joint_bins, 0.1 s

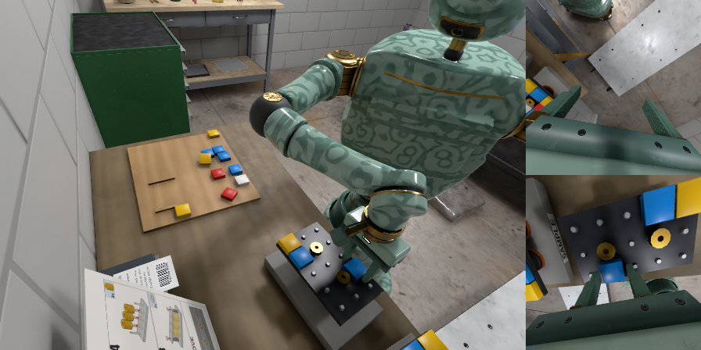R joints 100 20 -89 91 124 -110 -40, 514 -56 123, 0 0 -100, -54 -84 0, 45. L joints 104 58 -71 94 -145 146 159, 507 356 257, 0 0 -100, 0 100 0, 110. Torso joints 259. Base. Camera 882 -148 625, -70 -25 -67, -40 91 7

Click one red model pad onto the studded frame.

134 135 128 136 135 125 131 105 128 128 128 128 128 128 128 255 128 128 128 128
